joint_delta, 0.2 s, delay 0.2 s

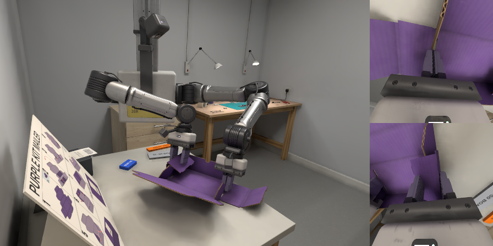R joints 103 -10 -107 83 -90 81 -51, 487 151 69, 28 -13 -95, -60 -80 -6, 37. L joints 104 50 -120 93 97 -53 3, 602 309 22, 24 -17 -96, -59 -81 0, 2. Torso joints 397. Base. Camera 1232 89 437, -95 10 -29, 9 99 4

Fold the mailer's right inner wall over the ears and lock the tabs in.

R501500500499501500500510 L501501501501497499500498 T498 B500500500
